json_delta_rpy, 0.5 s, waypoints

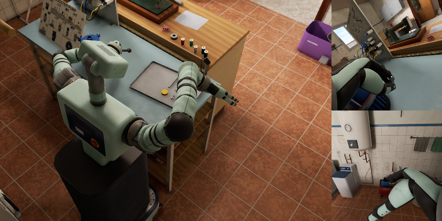R 369 -393 479, 68 -20 -71, -26 -96 2, 81, tips 13 -10 103, 18 89 104, 3 90 105. L 495 365 203, 34 9 -93, -53 -80 -28, 6, tips 13 -29 104, 20 -47 105, 5 -49 105. Base. Camera -447 -715 1438, 49 38 -79, 63 -78 1

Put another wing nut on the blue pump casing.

{"right": {"position": {"x": 0.0, "y": 0.2, "z": 0.1}, "index": {"index_x": 0.0, "index_y": -0.1, "index_z": 0.0}}, "left": {"position": {"x": 5.1, "y": 101.8, "z": 48.7}, "rotation": {"roll": -3.3, "pitch": 6.6, "yaw": 19.0}, "grip": 0.00, "thumb": {"thumb_x": 0.2, "thumb_y": -8.3, "thumb_z": -2.9}, "index": {"index_x": -1.0, "index_y": 4.4, "index_z": -1.6}, "middle": {"middle_x": 0.7, "middle_y": 4.6, "middle_z": -1.9}}, "base": {"forward": 0.0, "left": 0.1, "turn_left": 0.0}}
